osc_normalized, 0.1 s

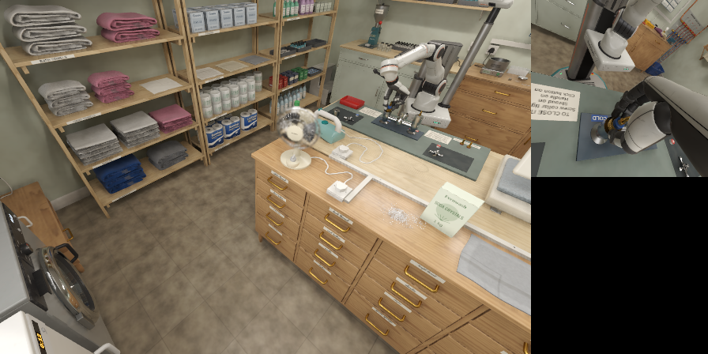R 513 -271 985, 0 0 -100, -66 75 0, 24, tips 22 44 176, 34 89 178, 8 89 177, -14 57 88, -30 57 79. Base. Camera 2167 -426 1662, -69 -29 -66, -40 91 2

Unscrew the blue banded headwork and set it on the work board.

[0.000, 0.000, 0.000, 0.003, -0.002, 0.236, 0.87, -0.003, -0.004, 0.006, 0.000, 0.000, 0.000, 0.000, 0.000, 0.000, 0.001, 0.006, -0.013, -0.006, 0.005, -0.007, 0.000, 0.000, 0.000]
